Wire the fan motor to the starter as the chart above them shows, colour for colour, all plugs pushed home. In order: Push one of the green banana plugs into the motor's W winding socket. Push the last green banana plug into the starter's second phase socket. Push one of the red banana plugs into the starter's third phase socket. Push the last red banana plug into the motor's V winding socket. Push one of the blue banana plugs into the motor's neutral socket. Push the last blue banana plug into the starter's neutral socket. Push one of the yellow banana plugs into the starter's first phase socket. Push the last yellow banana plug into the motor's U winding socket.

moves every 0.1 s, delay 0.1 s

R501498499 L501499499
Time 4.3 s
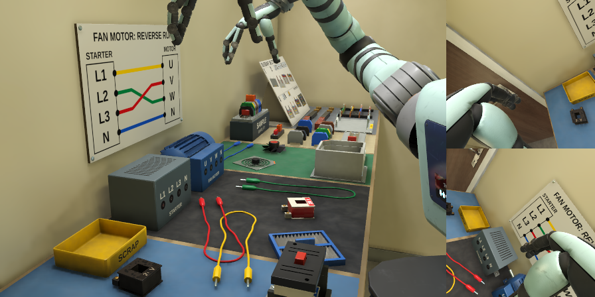C516 R518511468500600500400500495081t513490603i518589604m503590605e587511508 L501498384500600500600500506080t513510603i518411604m503410605e549465314

R502495499e507491499 L502495499
R504487499500500501500e518476497 L504486499500500501500e506487502
R505479499e524463495 L505479499e509479503
R504478499e524456493 L504478499e507478503
R501483499e523457490 L501484498e503483503
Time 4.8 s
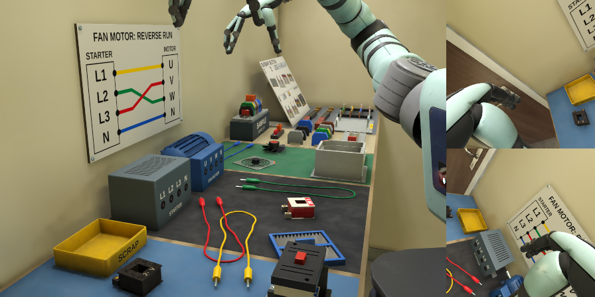C516 R519503468499600500400499495081t513490603i518589604m503590605e596496506 L502491384499600500600501506080t513510603i518411604m503410605e553457315

R498492498500500499500e521463487 L498493498e499492502
R496499498e513477489 L496500498500500499500
R497501499e505492494
hold
hold
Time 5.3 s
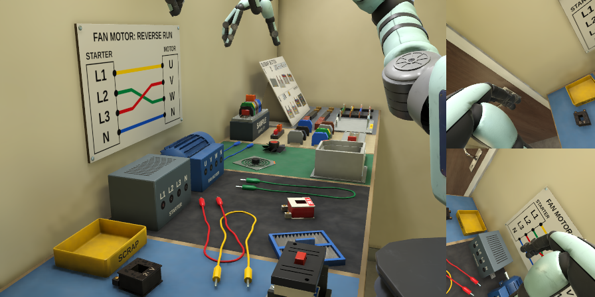C516 R518502468500600500400500495081t513490603i518589604m503590605e602486502 L501490384500600500600500505080t513510603i518411604m503410605e552455315

hold
B498497500
B493488499
B486476497
B479466496
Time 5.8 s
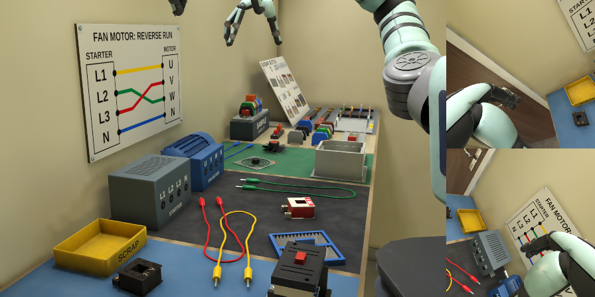C516 R520502470500600501400500495081t513490603i518589604m503590605e604486504 L502490385500600500600500505080t513510603i518411604m503410605e554455318

B474457495
B470451494
B469449494
B469450495
B471453495
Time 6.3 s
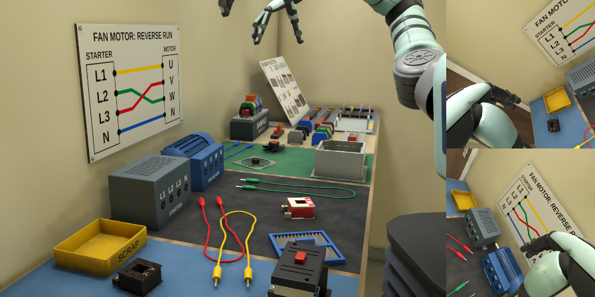C516 R537502500500600499400500497081t513490603i518589604m503590605e620486528 L518489417500600499600500503080t513510603i518411604m503410605e566455343

B475459495
B480467496
B486477497
B493489499
hold
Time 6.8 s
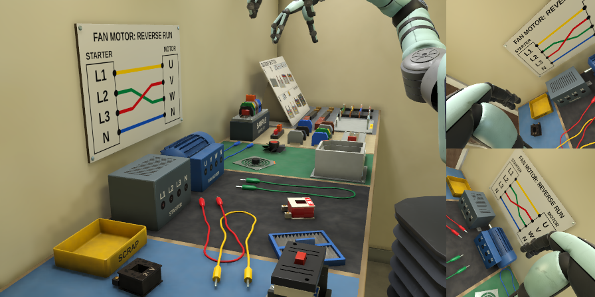C516 R550502521500600499400500498081t513490603i518589604m503590605e633486550 L529489438500600499600500502080t513510603i518411604m503410605e577455365

hold
hold
hold
hold
hold
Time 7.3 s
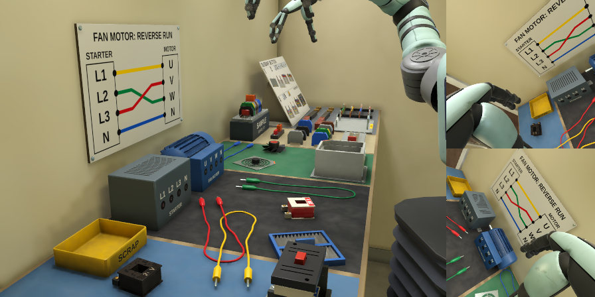C516 R548502519500600500400500498081t513490603i518589604m503590605e633486550 L528489435500600500600500502080t513510603i518411604m503410605e577455366

hold
hold
hold
L501500489t500499500i500501500m500501500
L501500479t500496501i500502501
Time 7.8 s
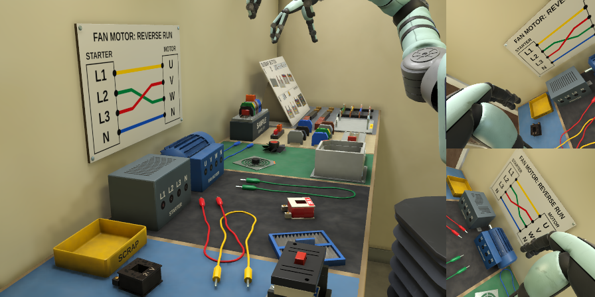C516 R548502519500600500400500498081t513490603i518589604m503590605e633486550 L528490434500600500600500502080t513510603i518411604m503411605e577455364

L501500467t500481504i500512503m500507501
L500502456t500498501i500502501m500503500
L499503449
L498503446
L498503447
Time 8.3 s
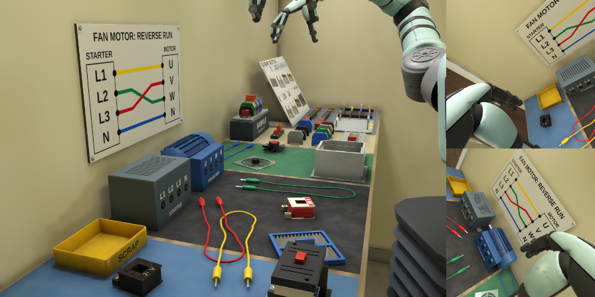C516 R549502519500600500400500498081t513490603i518589604m503590605e633486550 L527491414500600500600500502077t513505605i518415606m503414605e579457347

L499503448
L499502448
L499502447
L499503447
L499503447
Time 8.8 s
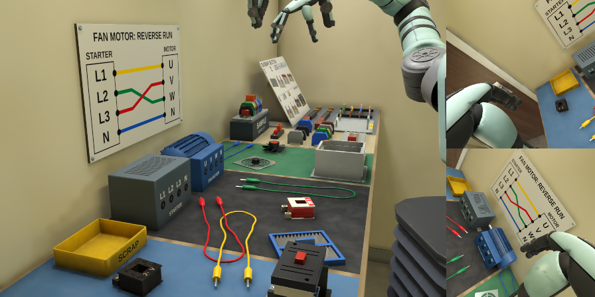C516 R549502519500600500400500498081t513490603i518589604m503590605e634486550 L525493385500600500600500502079t513506605i518414605m503414605e585466324

L499503447
L499503448
L499503450500500500500
L499502453
L500501462
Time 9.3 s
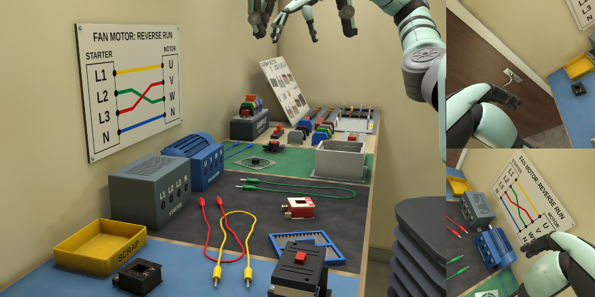C516 R549502519500600500400500498081t513490603i518589604m503590605e634486550 L524496356500600501600500501079t513506605i518414605m503414605e596478308

L500501473
L500500486
hold
hold
hold
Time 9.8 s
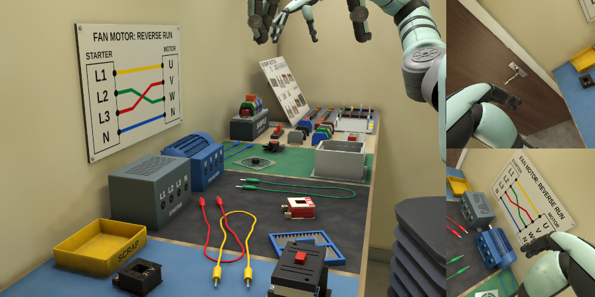C516 R548502519500600500400500498081t513490603i518589604m503590605e633486550 L523497346500600500600500502079t513506605i518414605m503414605e600482304

hold
hold
L502498500
L503497500
hold
hold
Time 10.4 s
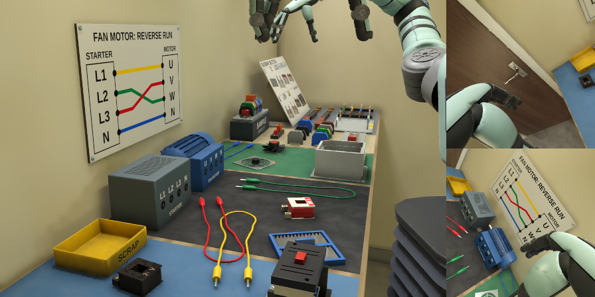C516 R548502519500600500400500498081t513490603i518589604m503590605e633486550 L524496346500600500600500502079t513506605i518414605m503414605e600482304

hold
R500500499500499500500
R497506495501492498500
R491517487502481496500
R485528479502469495500e470509508
R482536472501460495500e462513508
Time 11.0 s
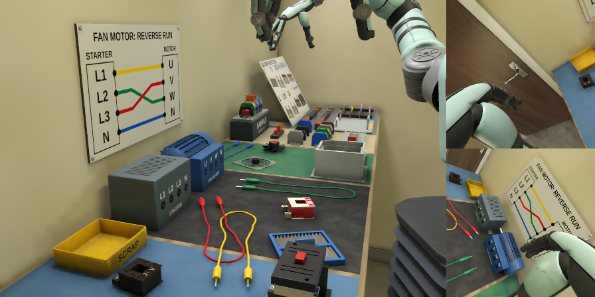C516 R546507515504600502403504478081t513490603i518589604m503590605e629487552 L524496346500600500600500502079t513506605i518414605m503414605e600482304

R482541467500456497500
R484542464498455500500
R488538465496459503500
R493531469495466504500
R497520478495477504500
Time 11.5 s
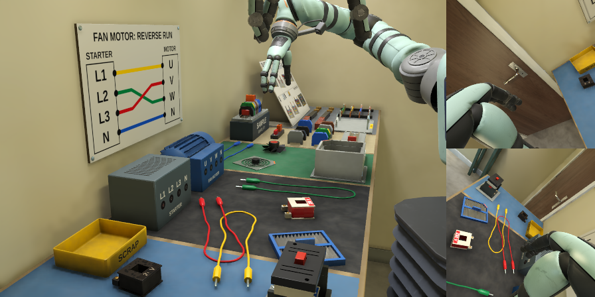C516 R536530497503600503448505415081t513490603i518589604m503590605e607498556 L523496347500600500600500502079t513506605i518414605m503414605e600482304

R500509488497489502500
hold
hold
R501499500500500500500
hold
hold
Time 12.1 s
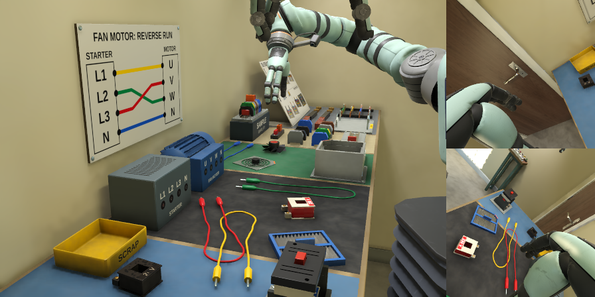C516 R535534493500600500462500408081t513490603i518589604m503590605e601502556 L524496346500600500600500502079t513506605i518414605m503414605e600482304

hold
Ri501500500m501500500
Ri502500500m502500500
hold
hold
hold
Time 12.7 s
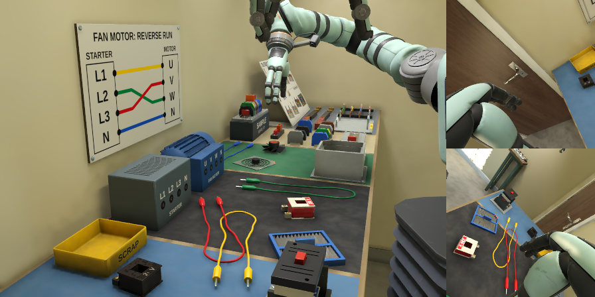C516 R535534493500600500462500408081t513490603i520589604m505590605e601502556 L524496346500600500600500502079t513506605i518414605m503414605e600482304

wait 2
R499506503t500504501i500492501m500495500
R497516505t500510501i500487501m500489500
R494527508500499500500t500512501i500487500m500488500
R491535511500498500500t500513500i500489500m500488500
R490541512500497501500t500511500i500488500m500488500e494512501
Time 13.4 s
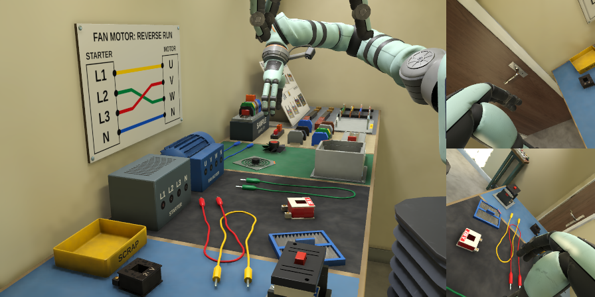C516 R533544495501600500463500407064t513500605i520575605m505578605e601504556 L524496346500600500600500502079t513506605i518414605m503414605e600482304

R489544513500496501500t500511500i500488500m500488500e492516501
R489543514500495501500t500512500i500488500m500488500e489519500
R488543514500495500500t500511500i500495500m500488500
R486539516500496500500t500510500i500495500m500495500
R485535517500497501500t500503500m500495500
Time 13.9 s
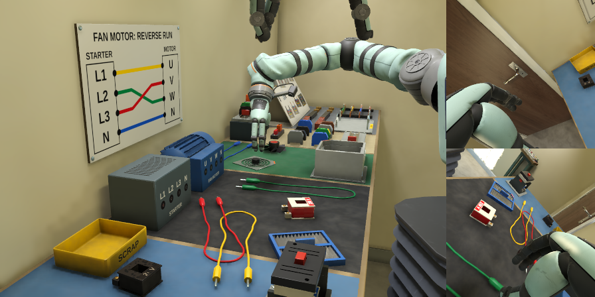C516 R526568503501600499471499404030t513517605i520560605m505560605e596513556 L524496346500600500600500502079t513506605i518414605m503414605e601482304

R487525516501498501500t500503500i500497500
R490515513t501508498i500496499m500494498
R495506507t500502500i500499500m500499500
hold
R501498500
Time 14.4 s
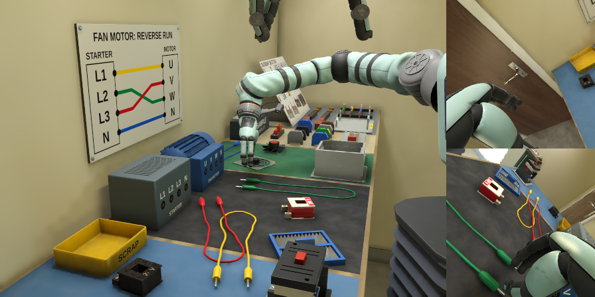C516 R520579510500600499473500404020t513524604i520556605m505555605e592522555 L524496347500600500600500502079t513506605i518414605m503414605e601482304

hold
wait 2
R501497499
hold
hold
R502498500
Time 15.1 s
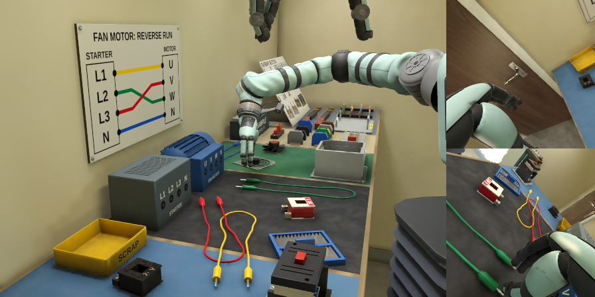C516 R520578510500600500473500404022t513522605i520556605m505556605e591522555 L524496346500600500600500502079t513506605i518414605m503414605e601482304

hold
R501498500
R502501499
R505506499
R507511499
R508515499
R507518499
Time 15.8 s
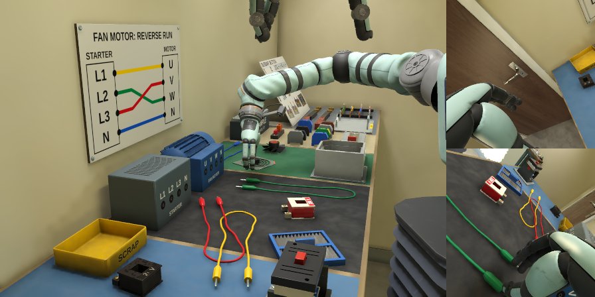C516 R522581510500600500473500404022t513522605i520556605m505556605e592522556 L524496346500600500600500502079t513506605i518414605m503414605e601482304

R505519499
R503515499
R502510500
R501505500
hold
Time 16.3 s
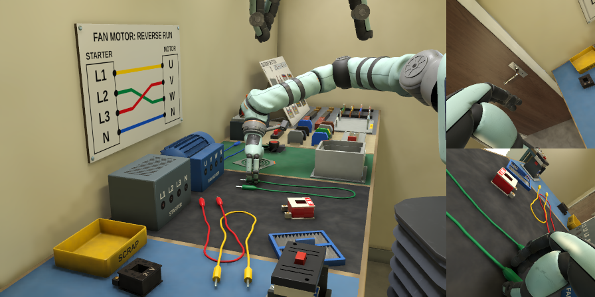C516 R524591509500600500473500404022t513522605i520556605m505556605e593526556 L524496347500600500600500502079t513506605i518414605m503414605e601482304

hold
R501500500
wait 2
R501499500
R501498500t500505500i500495500m500495500
hold
Rt500506500i500495500m500495500
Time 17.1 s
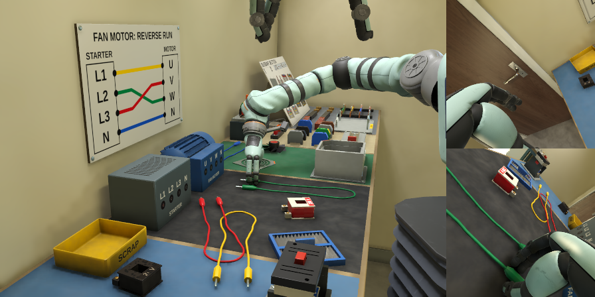C516 R524591509500600500473500404021t513522605i520555605m505555605e593527556 L524496346500600500600500502079t513506605i518414605m503414605e600482304

Rt500506500i500495500m500494500
Rt500506500i500495500m500495500
Rt500502500i500494500m500499500
Rt500506498i500498499m500498498
Rt501511496i499496498m500495497
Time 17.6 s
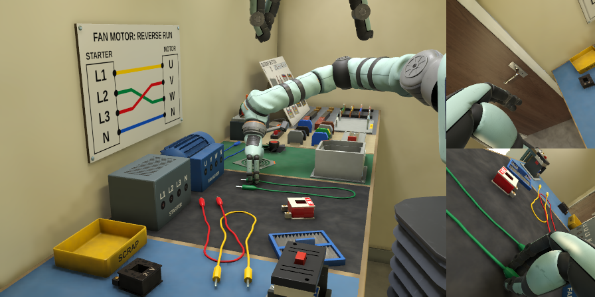C516 R524591509500600500473500404010t513527606i520549606m505550606e593527556 L524496346500600500600500502079t513506605i518414605m503414605e601482304

Rt502516494i498494497m500493496
hold
Ri499493497m499493497
Rt501513495
hold
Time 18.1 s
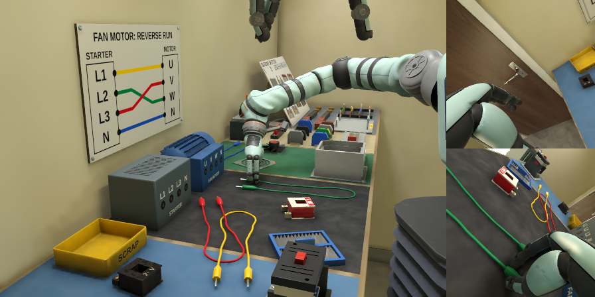C516 R524591509500600500473500404008t513529604i520549605m506549605e593527556 L524496347500600500600500502079t513506605i518414605m503414605e601482304

hold
R500491500
R498481500
R497471499500502500500
R495466498500504500500
